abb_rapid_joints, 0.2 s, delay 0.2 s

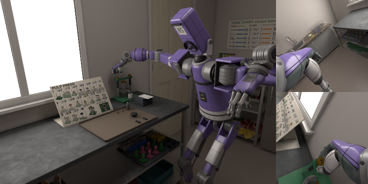R joints 79 103 -59 58 104 -53 -9, 321 -769 224, 0 0 -100, 81 -58 0, 26, tips 15 26 124, 24 67 126, 6 66 125, -10 41 66. L joints 114 113 -60 122 96 -78 16, 329 452 322, 0 0 -100, -100 -9 0, 96, tips 15 12 123, 21 -106 124, 4 -106 125, -13 -107 122. Torso joints 432. Base. Camera 980 881 611, -44 -85 -29, -88 47 -3
T_ROB_R: MoveAbsJ [79.5,103.0,-59.3,58.1,104.4,-53.1,-9.0], vmax, fine, tool0;
T_ROB_R: g_MoveTo 26.0;
T_ROB_R: Set_thumb [14.8,25.5,124.5];
T_ROB_R: Set_index [23.7,67.2,125.5];
T_ROB_R: Set_middle [6.3,65.8,125.2];
T_ROB_R: Set_ring [-10.0,40.6,65.7];
T_ROB_L: MoveAbsJ [114.2,113.5,-59.7,122.4,96.4,-78.2,16.5], vmax, fine, tool0;
T_ROB_L: g_MoveTo 96.0;
T_ROB_L: Set_thumb [15.1,12.0,123.1];
T_ROB_L: Set_index [21.1,-105.7,124.2];
T_ROB_L: Set_middle [4.0,-106.2,125.3];
T_ROB_L: Set_ring [-12.5,-106.9,121.5];
Set_torso [432.0];
Set_base [0.0,0.0,0.0];

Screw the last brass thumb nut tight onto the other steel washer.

T_ROB_R: MoveAbsJ [65.2,103.7,-47.8,68.9,75.1,-60.9,50.4], vmax, fine, tool0;
T_ROB_R: g_MoveTo 7.6;
T_ROB_R: Set_thumb [17.1,46.1,118.7];
T_ROB_R: Set_index [22.6,55.8,122.5];
T_ROB_R: Set_middle [5.8,57.5,122.1];
T_ROB_R: Set_ring [-10.0,40.6,61.9];
T_ROB_L: MoveAbsJ [114.2,113.4,-59.5,122.4,96.3,-78.3,16.6], vmax, fine, tool0;
Set_base [0.0,0.1,0.0];
